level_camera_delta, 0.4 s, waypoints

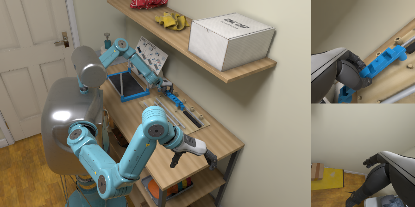R 135 610 472, 9 100 0, 100 -9 -2, 96, tips 15 -12 123, 21 106 124, 4 106 125. L 128 1018 1408, 14 98 10, -79 18 -58, 19, tips 15 -29 124, 21 -62 125, 4 -63 125. Base. Camera 1122, 2 62 78, 100 -4 0

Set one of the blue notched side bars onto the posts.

R500500500 L412364536500451500485t502483494i499512496m500506498 B500500500
